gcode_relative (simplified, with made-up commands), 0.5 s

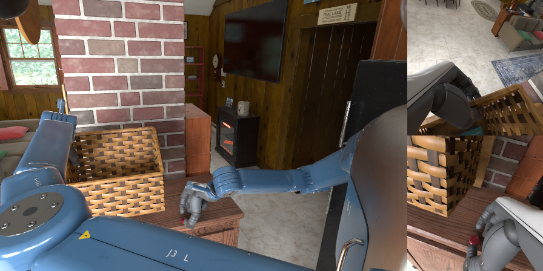R 641 -310 11, 32 21 -93, 63 -78 4, 27, tips 23 33 154, 23 100 156, 9 62 105, -14 57 94, -30 55 85. L 1020 -170 224, 15 -74 -66, -80 -49 36, 11, tips 21 -47 176, 30 -77 177, 5 -81 178, -18 -82 172, -40 -79 154. Camera 282 407 617, 35 -88 -32, -93 -37 2

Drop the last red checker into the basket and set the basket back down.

T1 G91 G1 X-0.5 Y-0.1 Z-13.1 A0.0 B0.0 C0.0 S26.9
T2 G91 G1 X-0.3 Y0.3 Z0.2 A0.0 B0.0 C0.0 S0.0
T2 M100 (thumb) -1.3 -0.1 -0.7
T2 M100 (little) 0.2 1.1 -0.4
